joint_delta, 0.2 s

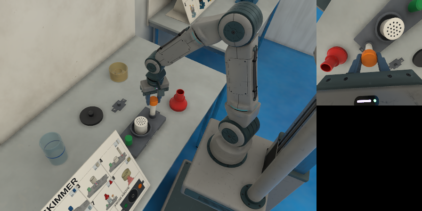R joints 20 13 12 129 -4 38 -140, 423 -54 891, 2 0 -100, 71 71 1, 39. Torso joints 452. Base. Camera 136 618 1739, 23 -60 -77, -90 -42 6

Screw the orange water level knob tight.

R498517498504497479504490 T498 B500500500
